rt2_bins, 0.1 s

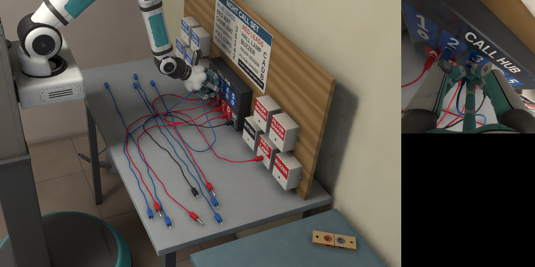R 678 9 137, 80 -2 -60, -20 -95 -25, 6, tips 0 -10 141, 5 -2 139, 6 8 141, -3 13 143, -12 -10 143. Base. Camera -97 -1507 1201, 35 72 -60, 92 -40 5

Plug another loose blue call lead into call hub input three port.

0 131 128 128 128 128 128 231 128 128 128 128 128 128 128 128 128 128 128 128 128 128 128 128 128 128
